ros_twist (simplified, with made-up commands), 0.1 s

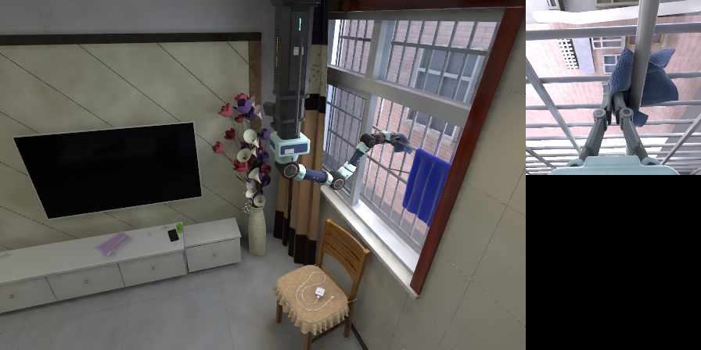R 44 -745 1121, 15 -99 0, 0 0 -100, 4. Base. Camera -1379 539 1769, 84 -24 -48, -28 -96 0

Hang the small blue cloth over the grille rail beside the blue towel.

twist: {linear: {x: 0.003, y: 0.061, z: -0.098}, angular: {x: -0.01, y: 0.00, z: -0.29}}
gripper: {position: 0.000}
cmd_vel: {linear: {x: 0.000, y: 0.000}, angular: {z: 0.00}}
